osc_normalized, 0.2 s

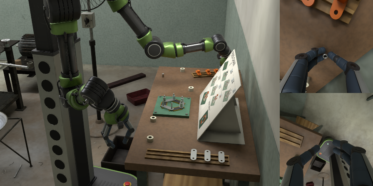R 360 -385 97, 0 0 -100, -77 -64 0, 33, tips 0 -26 145, 12 24 146, -12 24 146. L 639 482 19, 0 -1 -100, 72 69 -1, 6, tips 0 12 145, 12 -11 147, -12 -12 146. Base. Camera 825 -1350 820, -32 84 -44, 94 35 -3

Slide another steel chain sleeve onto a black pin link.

[0.000, 0.000, 0.000, 0.000, 0.000, 0.000, 0.49, 0.000, 0.000, 0.000, 0.000, 0.000, 0.000, 0.000, 0.000, 0.000, 0.002, -0.004, 0.000, -0.003, 0.002, 0.014, 1.00, 0.000, -0.014, 0.000, 0.000, 0.016, 0.000, 0.000, 0.014, 0.000, 0.000, 0.000, 0.000]
